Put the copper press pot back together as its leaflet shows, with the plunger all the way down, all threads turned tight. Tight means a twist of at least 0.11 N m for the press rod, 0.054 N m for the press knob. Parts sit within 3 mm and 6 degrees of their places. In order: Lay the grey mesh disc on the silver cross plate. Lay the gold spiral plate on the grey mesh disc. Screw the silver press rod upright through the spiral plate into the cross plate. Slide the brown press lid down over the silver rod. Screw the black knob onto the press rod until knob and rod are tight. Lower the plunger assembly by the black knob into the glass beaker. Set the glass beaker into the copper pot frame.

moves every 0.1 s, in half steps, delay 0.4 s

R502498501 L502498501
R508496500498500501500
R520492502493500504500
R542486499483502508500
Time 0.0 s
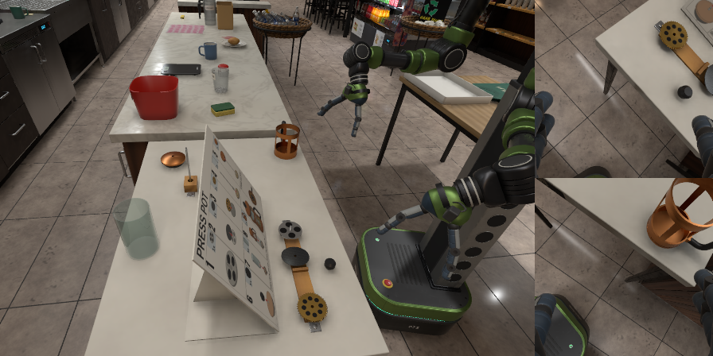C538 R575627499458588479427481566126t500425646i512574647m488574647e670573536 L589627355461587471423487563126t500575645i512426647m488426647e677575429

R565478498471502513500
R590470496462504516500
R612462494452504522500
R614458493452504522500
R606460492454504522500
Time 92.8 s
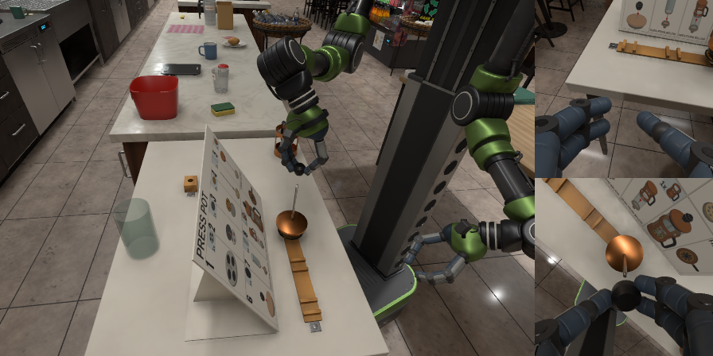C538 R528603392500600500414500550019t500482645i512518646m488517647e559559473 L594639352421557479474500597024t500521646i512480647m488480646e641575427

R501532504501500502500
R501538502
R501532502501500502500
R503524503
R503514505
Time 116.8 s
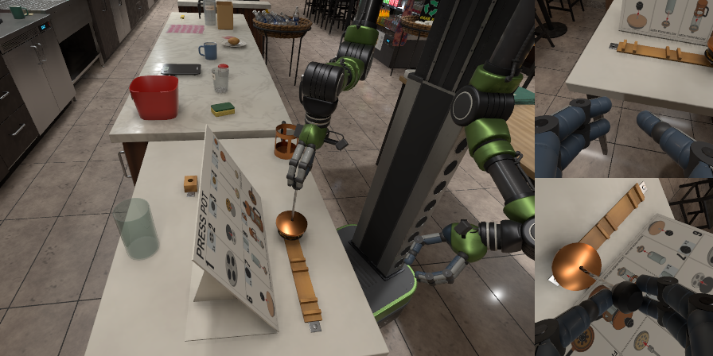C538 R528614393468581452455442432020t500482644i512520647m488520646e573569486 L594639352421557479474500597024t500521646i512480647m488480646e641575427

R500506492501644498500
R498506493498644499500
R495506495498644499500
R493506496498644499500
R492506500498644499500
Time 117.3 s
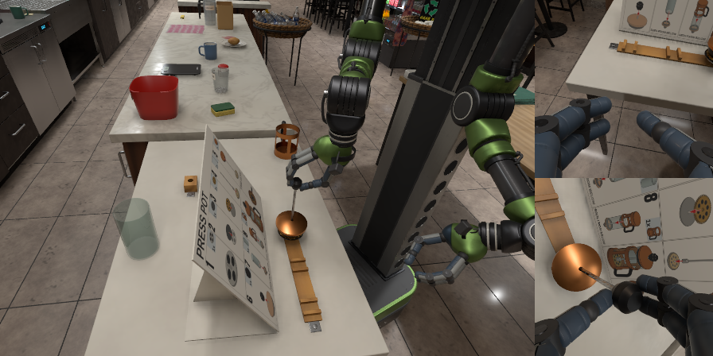C538 R528614392444582514421442519020t500483644i512520647m488520646e572561470 L594639352421557479474500597024t500521646i512480647m488480646e641575427

R491504502498636499500
R491500502498620499500t500508498i500489497m500490497
R493498504498582499500t500503499i500496499m500497499
R497496503t500499500i500501500m500501500
Rt500498500i500502500m500502500
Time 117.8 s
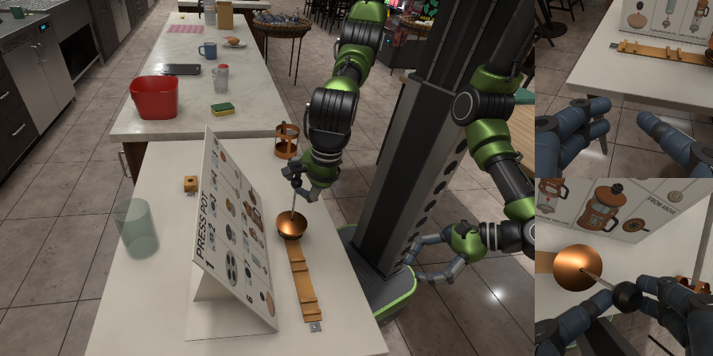C538 R528614391481581555473442577020t500483644i512520647m488520646e565549456 L594639352421557479474500597024t500521646i512480647m488480646e641575427

Rt500497500i500504500m500503500
Rt500496500i500504500m500504500
Rt500494500i500505500m500506500
Rt500495500i500503500m500504500
Rm500502500
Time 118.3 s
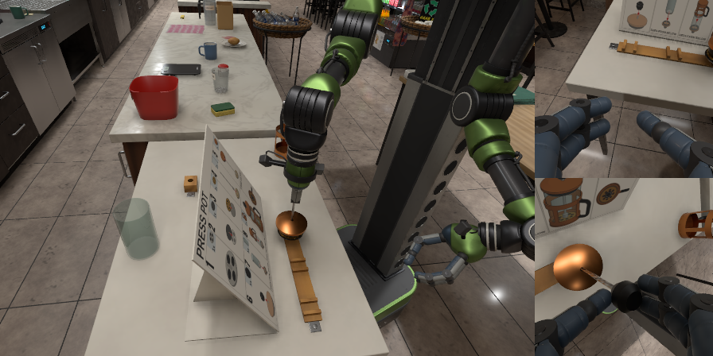C538 R527614391507582557510442581025t500480645i512522647m488522647e559543452 L594639352421557479474500597024t500521646i512480647m488480646e641575427

R501498504500494500500t500498501
R505498504500460500500
R510498503500420500500
R511498505500386500500
R510498507500368500500
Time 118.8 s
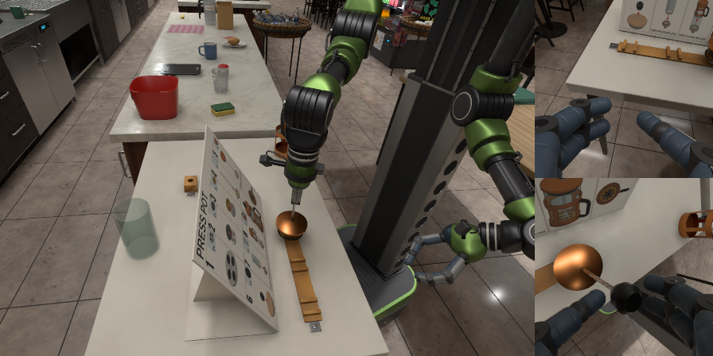C538 R527614391507582557510443581035t500474645i512526647m488526647e559543452 L594639352421557479474500597024t500521646i512480647m488480646e641575427

R510498509500360500500
R509500511500358500500
R507500512500356500500
R504500514500356500500
R503500513500356500500
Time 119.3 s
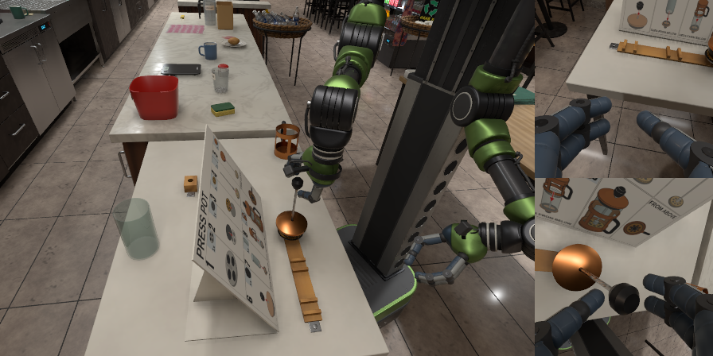C538 R528613392467582547454442567036t500473646i512526647m488526647e566550457 L594639352421557479474500597024t500521646i512480647m488480646e641575427

R501500513500358500500
R498500514502358501500
R494498513502358501500
R493498510502356501500
R493498509500356500500
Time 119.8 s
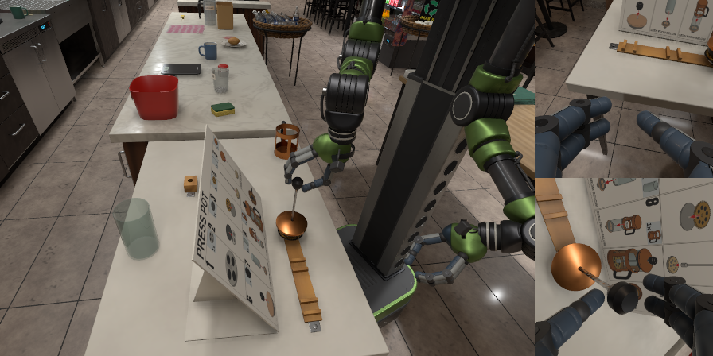C538 R528613393443582491419443488036t500473646i512526647m488526647e574564475 L594639352421557479474500597024t500521646i512480647m488480646e641575427

R492500506500356500500
R491500504500356500500
R491500502502356501500
R492498500502356501500
R492498498500356500500
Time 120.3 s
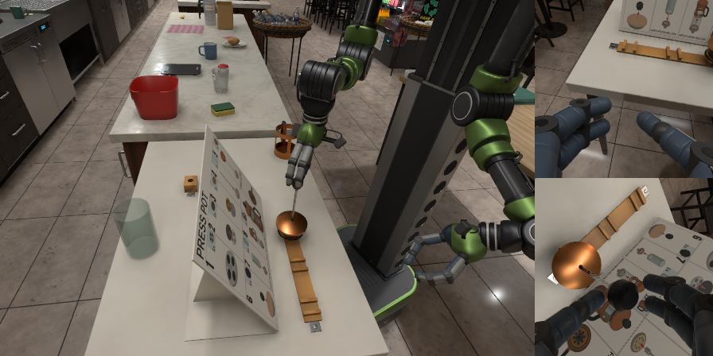C538 R527613393489582443483442420036t500473646i512526647m488526647e571568486 L594639352421557479474500597024t500521646i512480647m488480646e641575427

R493498496500356500500
R495498496499356502500
R497496495499356502500
R500496494499358502500
R502498492499358502500
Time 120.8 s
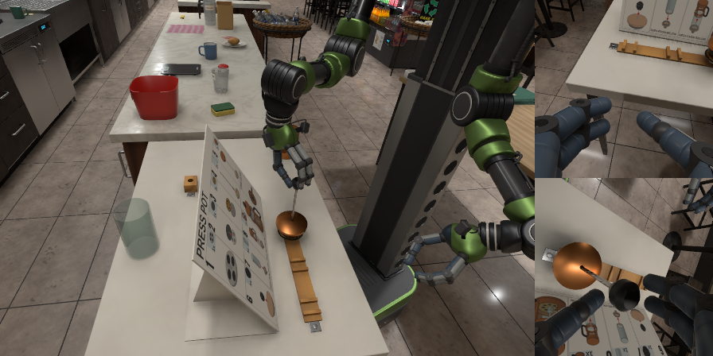C538 R527614393546582465564442450036t500473646i512526647m488526647e560561475 L594639352421557479474500597024t500521646i512480647m488480646e641575427

R504498493499366502500
R504498495498382501500t500505500i500495500m500496500
R503498497498422499500t500506500i500494500m500495500
R501498502500462500500t500506500m500495500
R501496504500488500500t500506500i500494500m500495500
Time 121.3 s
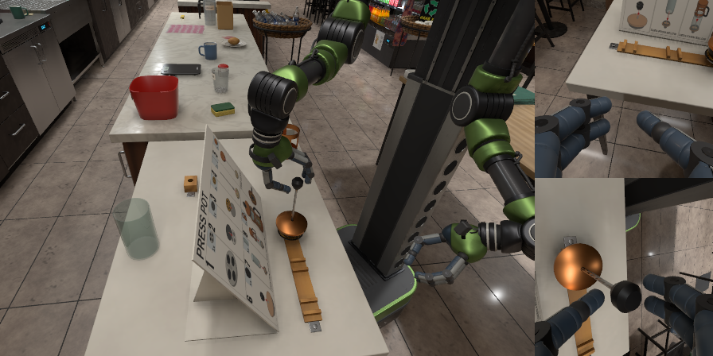C538 R526614392552582525574442534036t500473646i512526647m488526647e554546459 L594639352421557479474500597024t500521646i512480647m488480646e641575427

Rt500506500i500494500m500495500
Rt500506500i500494500m500495500
Rt500504498i500497498m500498499
R501500502t500509496i500492497m500493498
Rt500515493i500488495m500489496
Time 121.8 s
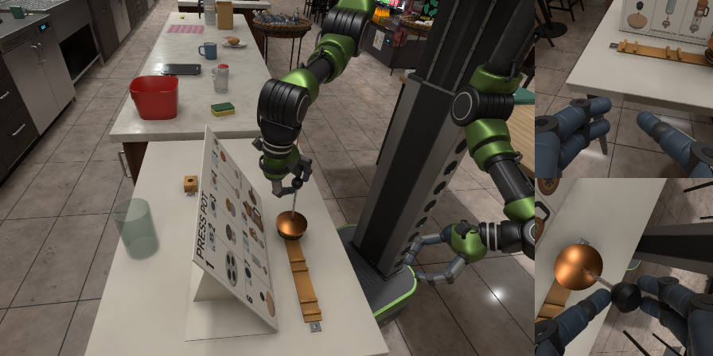C538 R526613392540582541558442558023t500480646i512520647m488521647e554543454 L594639352421557479474500597024t500521646i512480647m488480646e641575427

Rm500488496
Rt500515494i500487496
R501502504m500488496
R501506504499506502500
R498506506499540502500
R497508510500580500500
R496508515500616500500
